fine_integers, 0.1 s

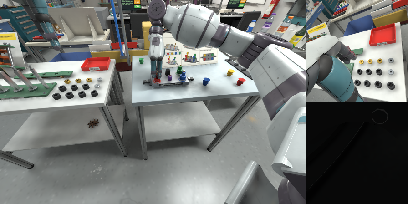R 625 -385 77, 0 -1 -100, -65 76 0, 11, tips 22 42 153, 34 74 154, 9 73 154. L 768 -45 265, 0 0 -100, -100 0 0, 119, tips 22 14 152, 30 -130 154, 6 -130 154. Base. Camera 240 -51 378, 55 -44 -71, -62 -78 0
62452,-38468,7730,10881,-29413,86,1106,2154,4181,15323,3385,7369,15428,932,7285,15415,76816,-4481,26492,22209,-22214,-1,11900,2153,1355,15194,2991,-12966,15357,582,-13018,15446,0,0,0

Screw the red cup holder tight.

62408,-38466,7710,10881,-29412,80,0,2454,6781,14423,3185,6369,15028,832,6385,14915,76805,-4511,26495,22204,-22222,2,11900,2153,1355,15194,2991,-12966,15357,582,-13018,15446,-1,1,1
